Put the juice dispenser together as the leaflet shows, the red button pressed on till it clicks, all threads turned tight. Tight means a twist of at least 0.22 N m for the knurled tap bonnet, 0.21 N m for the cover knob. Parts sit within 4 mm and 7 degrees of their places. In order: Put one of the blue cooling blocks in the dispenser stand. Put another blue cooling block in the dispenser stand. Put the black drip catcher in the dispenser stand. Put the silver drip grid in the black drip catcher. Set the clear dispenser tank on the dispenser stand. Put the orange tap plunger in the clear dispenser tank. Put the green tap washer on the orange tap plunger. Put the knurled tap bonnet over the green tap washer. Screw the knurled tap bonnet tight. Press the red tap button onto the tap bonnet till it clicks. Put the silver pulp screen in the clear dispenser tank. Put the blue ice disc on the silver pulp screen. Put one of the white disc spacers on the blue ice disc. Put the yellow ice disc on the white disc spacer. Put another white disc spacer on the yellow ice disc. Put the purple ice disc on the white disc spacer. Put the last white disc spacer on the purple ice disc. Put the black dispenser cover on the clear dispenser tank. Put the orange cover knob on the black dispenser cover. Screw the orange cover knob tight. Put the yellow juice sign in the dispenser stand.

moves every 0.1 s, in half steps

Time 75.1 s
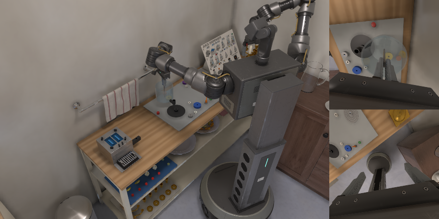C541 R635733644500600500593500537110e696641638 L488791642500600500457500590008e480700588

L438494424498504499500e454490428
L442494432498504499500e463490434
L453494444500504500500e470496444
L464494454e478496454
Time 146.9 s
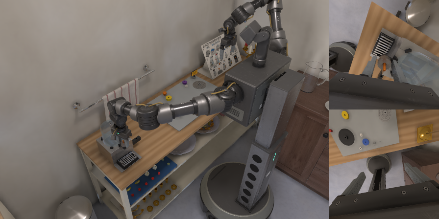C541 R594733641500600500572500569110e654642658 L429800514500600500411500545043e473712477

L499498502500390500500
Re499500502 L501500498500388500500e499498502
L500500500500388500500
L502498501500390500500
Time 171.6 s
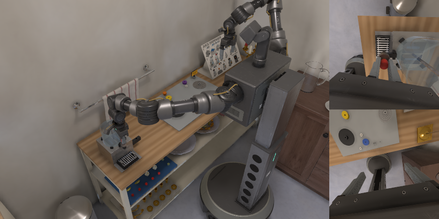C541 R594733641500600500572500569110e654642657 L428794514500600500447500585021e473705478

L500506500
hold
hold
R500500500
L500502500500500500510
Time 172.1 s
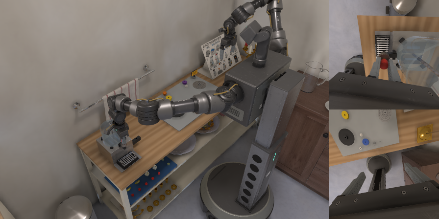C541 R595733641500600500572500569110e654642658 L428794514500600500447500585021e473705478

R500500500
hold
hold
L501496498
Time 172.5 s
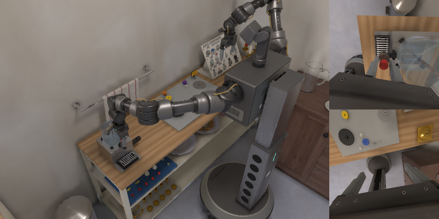C541 R594733641500600500572500569110e654642658 L428795514500600500448500585031e473706478

L501474498
L502448501
L507424514500502500500e504464501
L519422529498506499509e503458509
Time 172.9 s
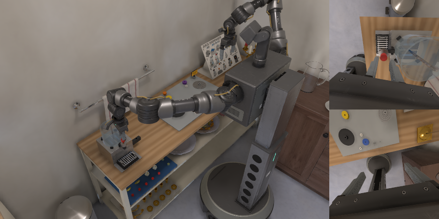C541 R594733641500600500572500569110e654642658 L429783516500600500448500586031e474702477

L535460555498512499500
L548512576500516500500
L552546583500518500500
L552558583501518498500
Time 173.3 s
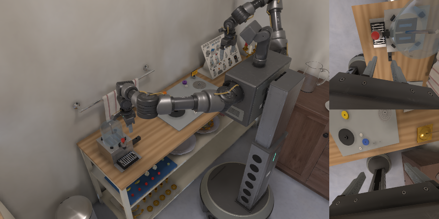C541 R594733641500600500572500569110e654642658 L439786531500600500459500591040e473700482

L551558582501516498500
L551556582500516500500
L552556583500518500500e487516566
L552560581500518500500e489518570
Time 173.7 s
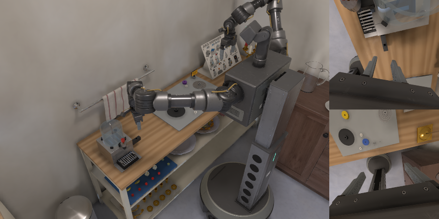C541 R594733641500600500572500569110e654642658 L450798549500600499470501596040e469703495

L545566569501514498500e492526569
L535572555501512498500
L521568536
L512560518502504501500
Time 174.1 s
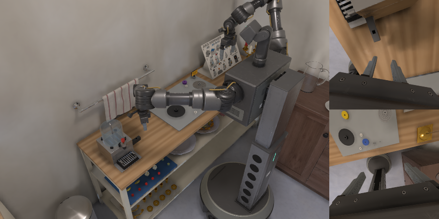C541 R594733641500600500572500569110e653642658 L456812559501600499477501597040e468710508

L506544506
L502530501
hold
L500504500
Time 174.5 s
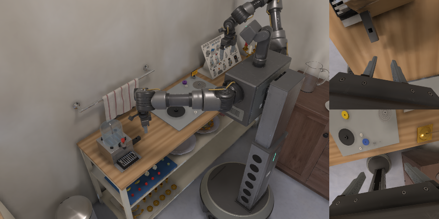C541 R594733641500600500572500569110e653642658 L457818559500600500478500598040e468715510

hold
hold
hold
B500500494
B500500483
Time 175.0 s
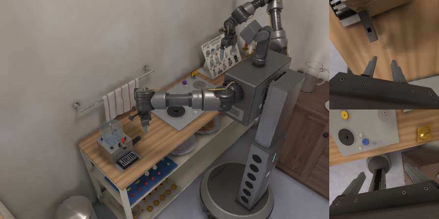C541 R595733641500600500573500569110e654642658 L457818560500600500478500598040e468715510

B500500470
L502498504 B500500459
R505500503 B500500448
L502498504 B500500440
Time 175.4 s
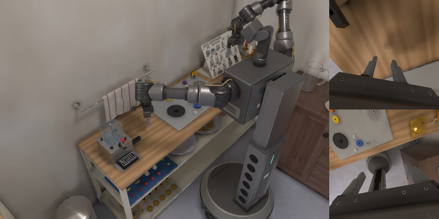C541 R607733643500600500580500560110e668642653 L460818579500600500490500599040e466715529

L502498501500502500500 B500500433
B500500428
R501500498 L500500500 B500500423
L502500501 B500500421
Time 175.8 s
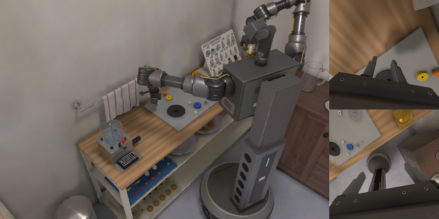C541 R633733644500600500592500539110e691642641 L475818617500600500515500599040e467715562

B500500422
B500500424
B500500429
B500500435
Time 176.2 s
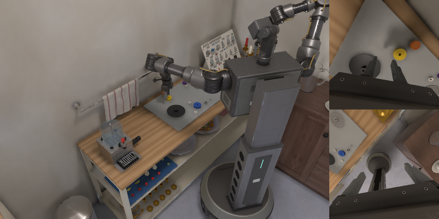C541 R654733640500600500598500520110e712642623 L494818645500600500534500594040e477715597

B500500443
L498500499 B500500452
B500500463
L497500498 B500500474
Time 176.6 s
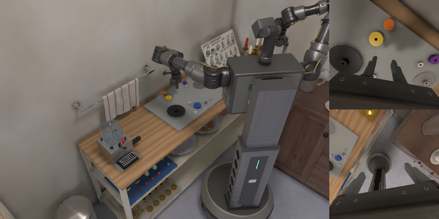C541 R669733634500600500600500504110e724642608 L512818664500600500549500587040e487715618

R497500501 B500500486
R494500501 L497500498500498500500
L497500498
hold
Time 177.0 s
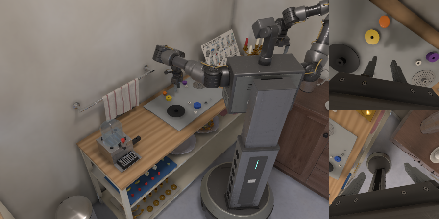C541 R670733633500600500600500502110e725642606 L513818665500600500549500587040e489715621

hold
hold
L520504513
L541510532
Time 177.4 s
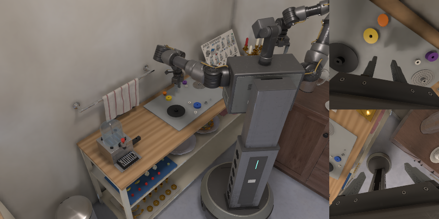C541 R670733633500600500600500503110e725642606 L516818667500600500549500587040e490715622

L563516550
L580518561500498500500
L586518565
L588520566
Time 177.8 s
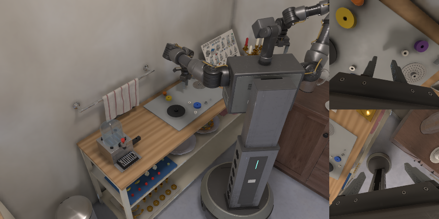C541 R670733633500600500600500503110e725642606 L532822680500600499548501588040e504719633

L586520565
L585520564
L582518565502498501500
L578518560
